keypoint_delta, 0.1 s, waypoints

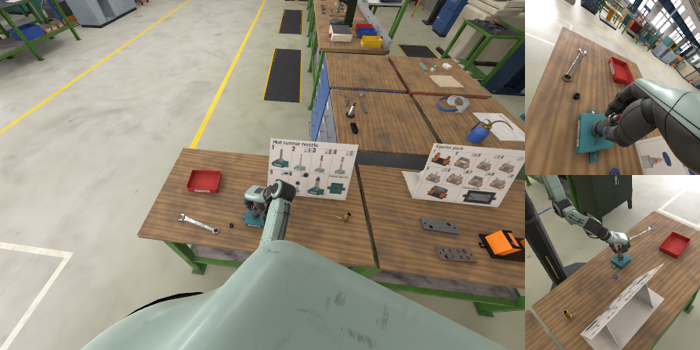R -35 820 447, 0 100 0, -78 0 62, 20, tips 20 35 149, 31 73 150, 8 75 150, -13 48 76. Base. Head -62 52. Camera 926, 0 79 62, 100 0 0

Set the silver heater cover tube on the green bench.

R500499501489500508512500490t501512497i499492498m500494498r500500496 B500500500 E502500
